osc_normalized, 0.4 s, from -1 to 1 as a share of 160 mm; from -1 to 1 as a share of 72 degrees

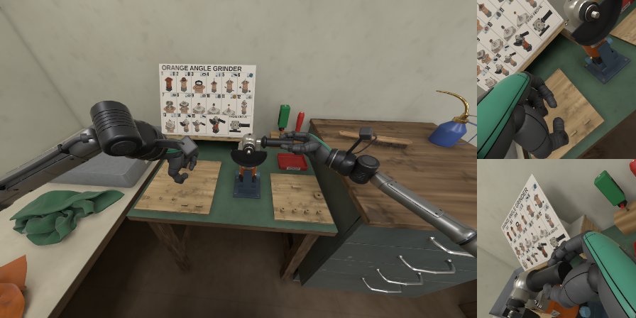R 587 -147 224, 9 100 -5, 100 -9 0, 25, tips 15 25 125, 24 64 126, 6 66 126, -10 40 66, -22 39 60. L 462 136 203, 1 0 -100, -96 27 -1, 7, tips 18 -31 106, 18 -63 108, 6 -44 74, -10 -40 66, -21 -39 59. Base. Head 0 31. Camera 154 0 515, 77 0 -64, 0 -100 0

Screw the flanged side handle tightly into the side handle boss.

[0.001, 0.007, 0.004, 0.007, 0.083, 0.000, 0.85, 0.013, 0.132, -0.048, -0.006, -0.066, -0.015, -0.006, -0.062, -0.022, 0.000, 0.000, -0.031, 0.006, 0.008, -0.022, 0.000, 0.000, 0.000, 0.000, 0.000, 0.000, 0.84, 0.000, 0.000, 0.000, 0.000, 0.000, 0.000, 0.000, 0.000, 0.000, 0.000, 0.000, 0.000, 0.000, 0.000, 0.000, 0.000, 0.000, 0.000, 0.000, 0.000]
